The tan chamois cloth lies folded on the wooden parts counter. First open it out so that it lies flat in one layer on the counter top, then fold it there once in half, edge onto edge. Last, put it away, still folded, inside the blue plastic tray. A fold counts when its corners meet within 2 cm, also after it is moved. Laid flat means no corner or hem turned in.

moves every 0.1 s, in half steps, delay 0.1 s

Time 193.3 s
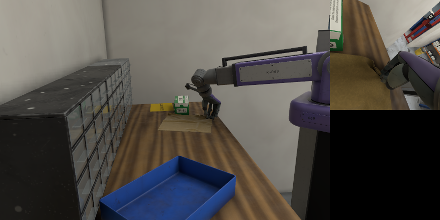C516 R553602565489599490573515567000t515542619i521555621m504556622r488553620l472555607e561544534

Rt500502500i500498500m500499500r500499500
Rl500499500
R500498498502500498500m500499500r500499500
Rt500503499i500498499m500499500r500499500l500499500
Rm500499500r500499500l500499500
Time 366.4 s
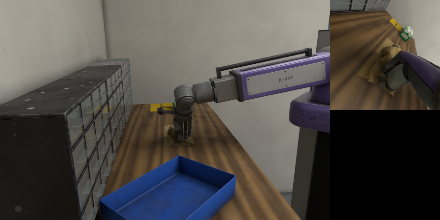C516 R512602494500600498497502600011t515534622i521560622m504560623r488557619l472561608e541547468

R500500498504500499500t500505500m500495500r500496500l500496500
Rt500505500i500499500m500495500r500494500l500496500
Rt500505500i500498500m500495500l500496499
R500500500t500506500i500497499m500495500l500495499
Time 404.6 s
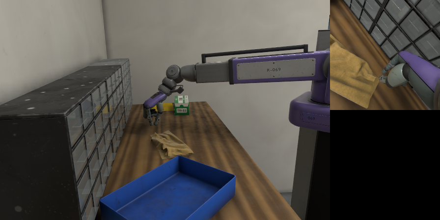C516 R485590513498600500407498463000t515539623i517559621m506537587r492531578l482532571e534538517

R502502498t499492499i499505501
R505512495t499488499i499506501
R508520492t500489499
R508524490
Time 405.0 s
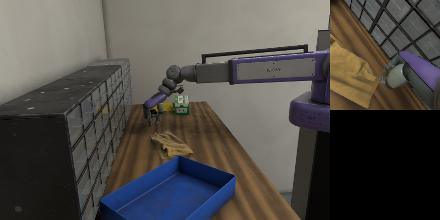C516 R486591513498600500407498463001t515534622i515564623m506536587r492531578l482532571e534539517

R508524490
R506524491t500499500
R505524495498500500500
R503524497
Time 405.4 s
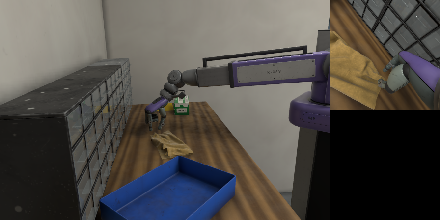C516 R487595511498600500407498463009t515528622i515568623m506536587r492531578l482532571e536543516

R502518498
R500508498
hold
hold
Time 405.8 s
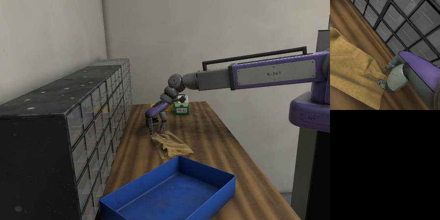C516 R487599511499600499407498463010t515527622i515568623m506536587r492531578l482532571e536546516

Rt500502500i500498500
Rt500505500i501494499
Rt500505500
Rt500505500
Rt500504500i500501500
Rt500504500
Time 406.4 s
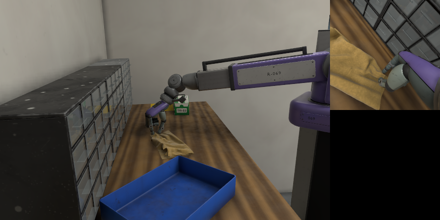C516 R487599511499600499407498463003t515532622i516562622m506536587r492531578l482532571e536546516

Rt500504500i500503501
Rt500504500i500502501
Rt500504500
Rt500504500i500498500
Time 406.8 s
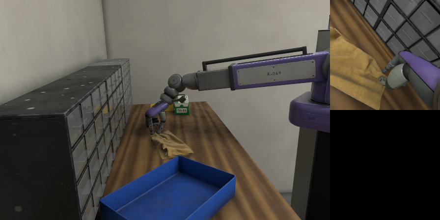C516 R487599511498600499407498463000t515537622i516565623m506536587r492531578l482532571e536546516

Rt499504500i500496499
Rt499504500i500495499
Rt499505500
Rt500505499i500502500
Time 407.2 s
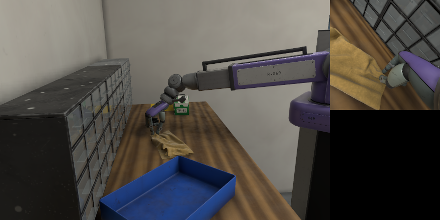C516 R487599511498600499407498463000t515539622i516562622m506536587r492531578l482532571e536546516

Rt500506499
Rt500507499
Ri499503501
Rt499507499i499503501
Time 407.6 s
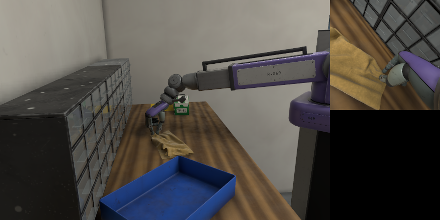C516 R487599511498600499407498463000t516541623i516563622m506537587r492531578l482532571e536546516

Rt500509496i500501500m500498498l501500500
Rt499504498i500502500m500499499
Rt499506498i500498500
Ri500500501
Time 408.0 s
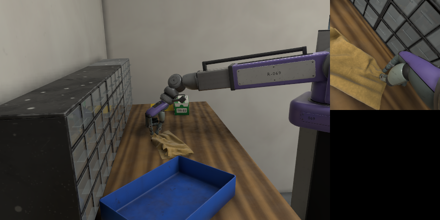C516 R487599511498600499407498463000t517543623i515566622m506538587r492531578l482532570e536546516

hold
Ri500498500
Ri500495499
hold
hold
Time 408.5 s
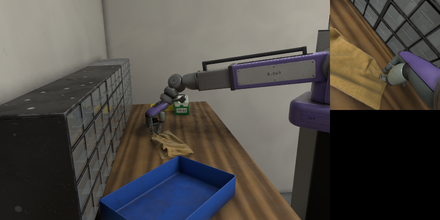C516 R487599511498600499407498463000t517543623i516563622m506538587r492531578l482532570e536546516

Ri500502501
hold
Rt499504499
Rt498502499i500498500
Ri500496499
Ri500495499
hold
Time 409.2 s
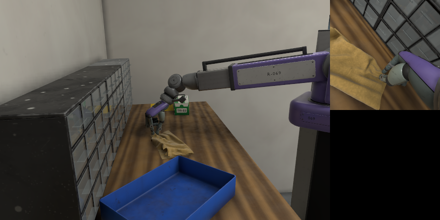C516 R487599511498600499407498463000t516542624i516560622m506538587r492531578l482532570e536546516

Ri500499500
Ri500498500
Ri501497499
Ri501496499
hold
Ri499500500
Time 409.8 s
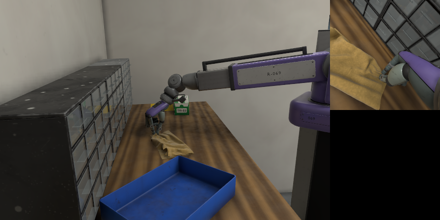C516 R487599511498600499407498463000t516541623i517557621m506538587r492531578l482532570e536546516

Rt499503498i500499500
hold
Ri500497499
Rt499502499i501496499
hold
Rt499502499i500498500
Ri500497499
hold
Rt499502499i500496499
Ri500499500
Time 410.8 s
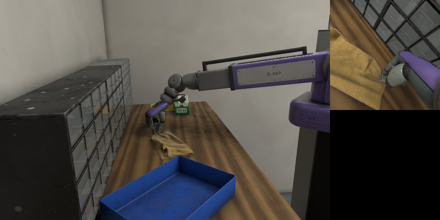C516 R487599511498600499407498463000t516540623i517555621m506537587r492531578l482532570e536546516

hold
Rt499502499i500496499
Ri501496499
Ri501496499
Ri501496499
Rt499502499
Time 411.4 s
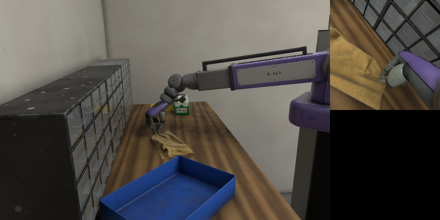C516 R487599511498600499407498463000t516539623i517554620m506537587r492531578l482532570e536546516

Ri500496499
Rt500505498i500498499
Rt501513495i502490496m500499498r500500498l501500498
Rt502520491i503483493m500498496r500499496l501499497
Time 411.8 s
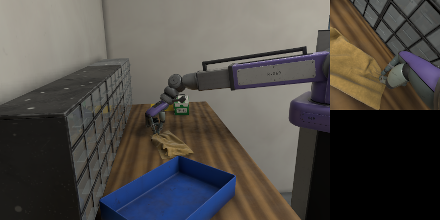C516 R487599511498600499407498463000t515539622i517553620m506537587r492531578l482532570e536546516

Rt503523490i504479491l502499496
Rt502522490m500498496r500499496l502499496
Rm501498496r500499496l502500496
Rt503523489m501498496r500499496l501499496
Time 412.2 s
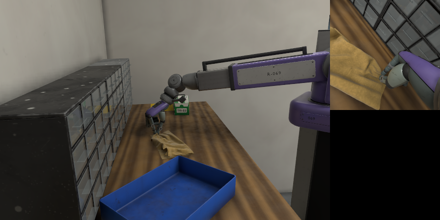C516 R487599511498600499407498463000t516539622i517552620m506535584r492530574l483531566e536546516

Rm501498496r500499496l501499496
Rt502523489m500499496r500499496l501499496
Rm500499496r500499496
Rm500499496r500499496
R500494500m500499496r500499496l500501499
R500486500m500499496r500500496
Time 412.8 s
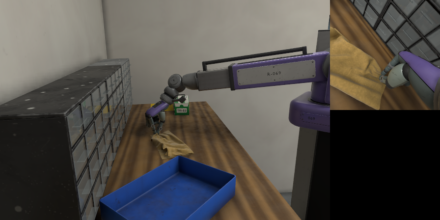C516 R487599511498600499407498463000t515539622i517552620m507534579r492528568l484529559e536546516

R500478500m500499496l500501499
R500472502m500499496l500501499
R499470504m500499496r500500497
R497470505m500499496
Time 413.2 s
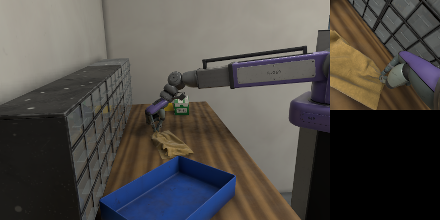C516 R487596511498600499407498463000t515539622i517552620m507533575r492528566l483530557e535543516

R496472507m500500496r499501498
R494474507
R497480505
hold
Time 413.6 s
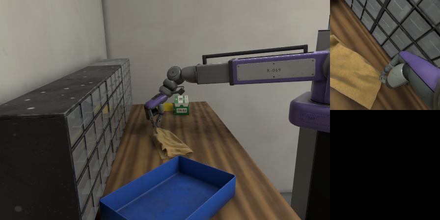C516 R486591513498600499407498463000t515539622i517552620m507533570r492529564l483531557e535539517

hold
hold
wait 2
R510492500502498498500
R520486502503496497500
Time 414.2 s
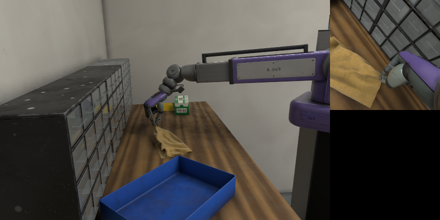C516 R486589513499600499407498463000t515539622i517552620m507533570r492529564l483531557e534538518

R530480503503492495500
R534478503504492493500
R538478502504492491500
R545480502505492489500
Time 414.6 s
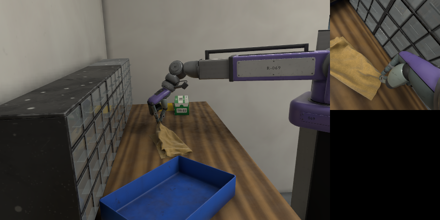C516 R491586514502600501409502459000t515539622i517552620m507533570r492529564l483531557e537534518

R549484501507492487500
R553490500507492485500
R554498498510492484500
R554506496511494480500
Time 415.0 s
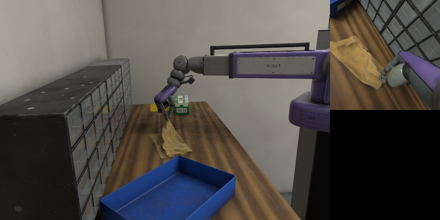C516 R502583514511599506412512454000t515539622i517552620m507533570r492529564l483531557e542530517

R548516494511494478500
R544524494511494478500
R537532492511494480500
R533536491510494482500
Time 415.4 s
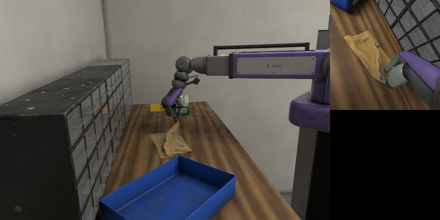C516 R511587513523596514417527452000t515539622i517552620m507533570r492529564l483531557e544530514

R528536492510496484500
R526534494509498486500
R522530495509500488500
R518526494506500491500
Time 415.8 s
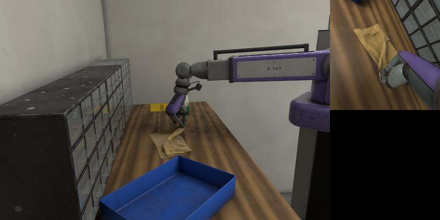C516 R517594512533592520421539452000t514539622i517552620m507533570r492529564l483531557e544535510

hold
R504504499i504480491
hold
hold
Rt503524489
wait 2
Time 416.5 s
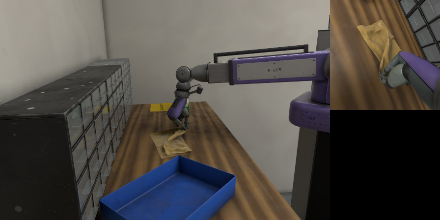C516 R519596512536591522422542453000t514539622i517551620m507533570r492529564l483531557e544537508

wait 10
R502502500
R505504505500502498500
R507506508
R508508510
R508510510
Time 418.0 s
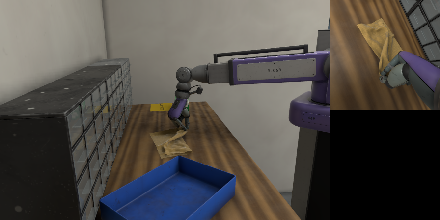C516 R520597513537590522422543454000t514539622i517551620m507533570r492529564l483531557e544538509

R508510510
R508510510
R508510508
R507508508
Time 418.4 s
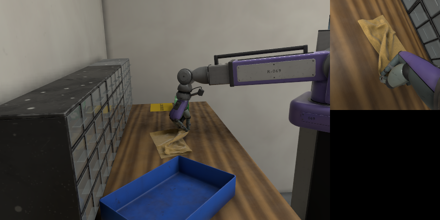C516 R521600515537591522422543454000t514539622i517551620m507533570r492529564l483531557e546539511

R505506505
hold
R502502500
hold
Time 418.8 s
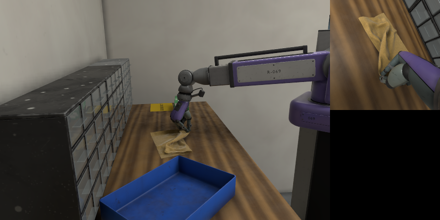C516 R522601516537590522422543454000t514539622i517551620m507533570r492529564l483531557e547541512

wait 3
R500498500t503521491i503484493m500500501r500500499l500500502
Rt502507496i501497499m500501507r500500504l501500506
R500496500t501491499i498513503m500502512r500501507l500501510
Rt500485500i497519503m500502513r499502512l500501508
Rt501484500i497520503m500503509
Rt500491500i499511501m500502506r499501506l500501502
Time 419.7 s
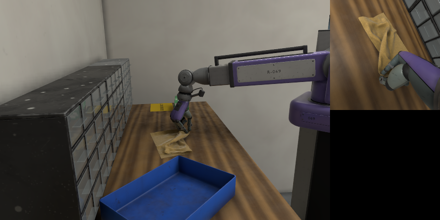C516 R522601516537590522422543454000t515534622i516561622m507534581r492530572l482531564e546541512

Rl500501505
Ri500505500
hold
Ri499506500
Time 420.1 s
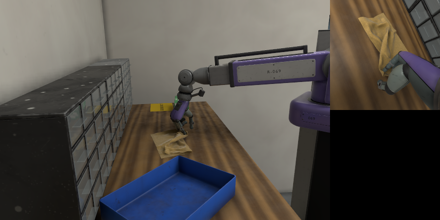C516 R522600516536591522422542454013t515524622i515568623m507536586r491531578l482532569e546540512

hold
R500498498
R500496498i500506501
R500494498i500505501
R500492500
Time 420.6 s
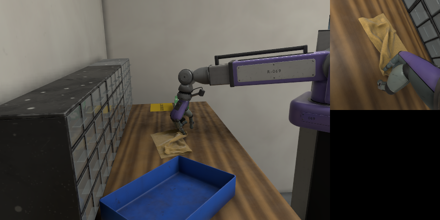C516 R522600516536591522422542454015t515524622i515572623m507536586r491531579l482532570e547540512

R500490500
R500486500i500499500
R502480498i500496500
R502474498
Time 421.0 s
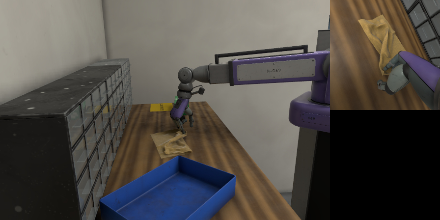C516 R522598516537590522422543454016t515524622i515574623m507536586r491531579l482532570e546539512

R500468498
R497468495500504500500
R492472488500510500500
R489476483500516500500
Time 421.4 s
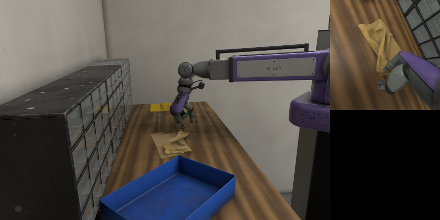C516 R522592516537591521421543455014t515524622i515570623m507536586r491531579l482532570e547534512

R486476479500520500500
R487476477500524500500
R485476476500524500500
R485476476500526500500
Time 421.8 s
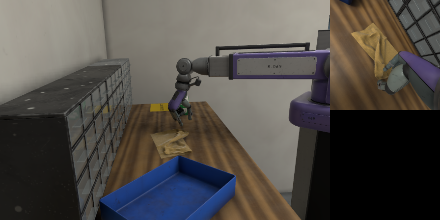C516 R519588512540590516416543467014t515524622i515570623m507536586r491531579l482532570e545530508

R483474474500526502500
R485476474499528504500
R485478474499530504500
R487480477499530506500
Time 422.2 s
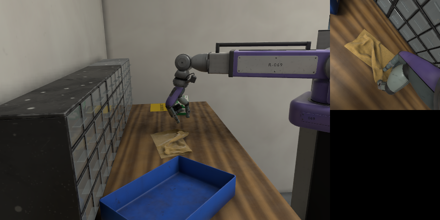C516 R516583507540591508411541482014t515524622i515570623m507536586r491531579l482532570e544527504

R485480474500530510500
R487482477499532512500
R489486477499534512500
R490488479501534513500
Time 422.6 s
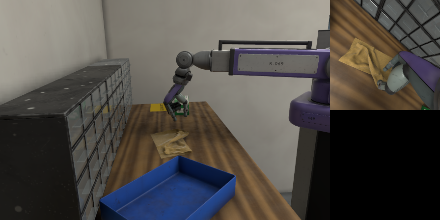C516 R513580502537593501407537499014t515524622i515570623m507536586r491531579l482532570e545524499

R490490479501534515500
R492490480501536515500
R494492480501536515500
R496494483503538513500
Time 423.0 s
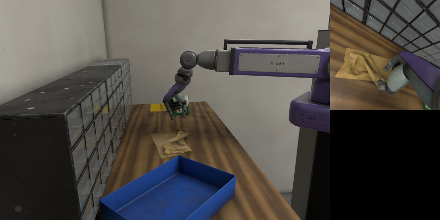C516 R511578498526596493407527524014t515524622i515570623m507536586r491531579l482532570e548523494

R497496485504538511500
R497498485504538509500
R499498487505538507500
R499498487505538505500
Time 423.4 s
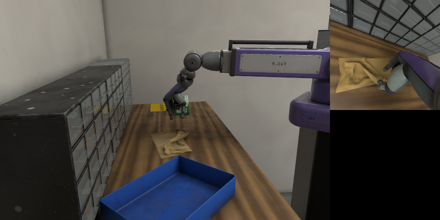C516 R510578495517598490414520548014t515524622i515570623m507536586r491531579l482532570e551524487

R500500490503540505500
R502500490503540505500
R502502492503540503500
R502500492504538501500
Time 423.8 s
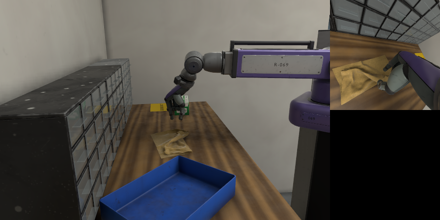C516 R509578493511599488429516569014t515524622i515570623m507536586r491531579l482532570e551524481

R501502494504538501500
R503502495504538501500
R503502497504536501500
R503500497504534501500
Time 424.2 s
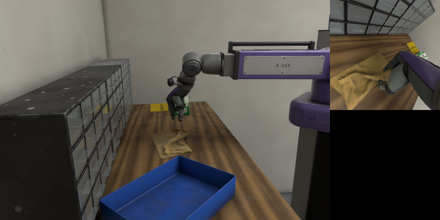C516 R510578492507599488447514583014t515524622i515570623m507536586r491531579l482532570e549525475

R501500496502534500500
R501502496502534500500
R501502496502532500500
R502500498502530500500
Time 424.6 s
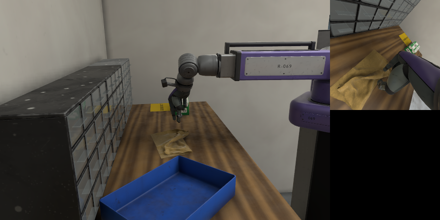C516 R510579491504599489470512595014t515524622i515570623m507536586r491531579l482532570e545526472

R502500498502530500500
R500500500502524498500
hold
hold
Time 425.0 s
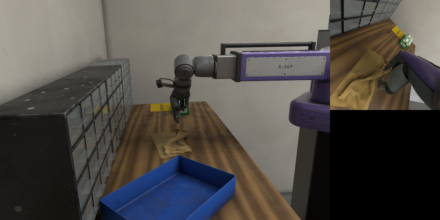C516 R510579491502599490486511598014t515524622i515570623m507536586r491531579l482532570e542526470

hold
R502500498500510500500
R502500498502518500500
R502500498502524500500
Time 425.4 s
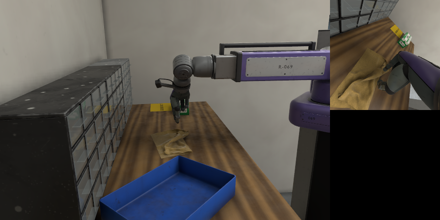C516 R510579491502599490492510599014t515524622i515570623m507536586r491531579l482532570e541526469

R500500498502522500500
R500500500502522500500
R500500500502518500500
R502500500500512500500
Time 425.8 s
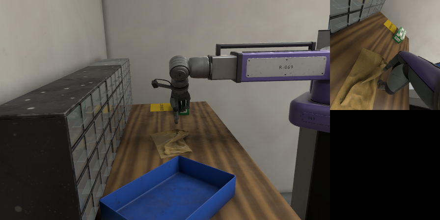C516 R510579491500600491506509599014t515524622i515570623m507536586r491531579l482532570e537527468

R502500498500506500500
hold
hold
hold
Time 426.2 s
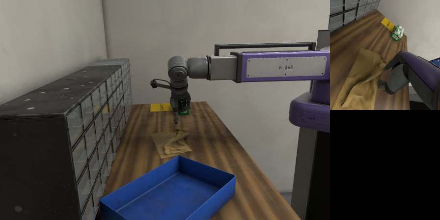C516 R510579491499600491510509599014t515524622i515570623m507536586r491531579l482532570e536527468

R503504513500504500500
R506510526500510500500
R510518537500514500500
R511520541500518500500
R512524546500520500500
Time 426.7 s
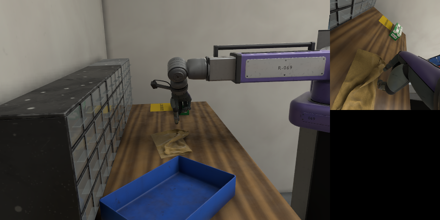C516 R511581494499600491514509599014t515524622i515570623m507536586r491531579l482532570e536528471

R514524548500520500500
R518528547500520500500
R519530545500520500500
R517530543502520500500
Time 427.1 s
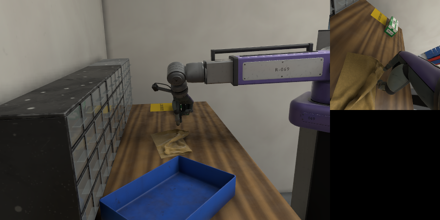C516 R514586504498600491529509595014t515524622i515570623m507536586r491531579l482532570e535533479

R516528538502518500500
R515526534500516500500
R515520526500512500500
R509512516500508500500
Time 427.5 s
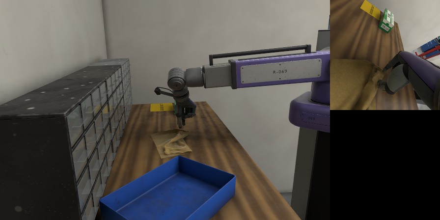C516 R517592511496600492540509591014t515524622i515570623m507536586r491531579l482532570e536537485

hold
hold
hold
R498498498503486495500i500499500
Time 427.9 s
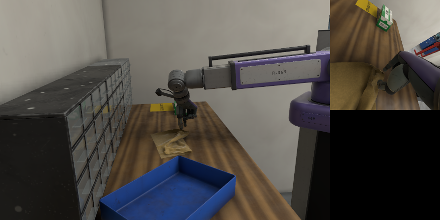C516 R518594514496600492543509590014t515524622i515570623m507536586r491531579l482532570e536539487

R498500498504474491500t500502501
R497500497505464489500
R497500497505464489500i500499500
R497500497505464489500t500501500
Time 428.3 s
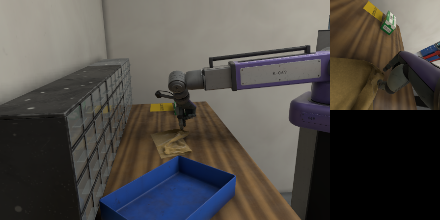C516 R517594513502600494531505595012t515526622i515570623m507536586r491531579l482532570e536540486

R497500497505464489500
R497500497505464489500
R497500495505464489500
R497502495505464489500
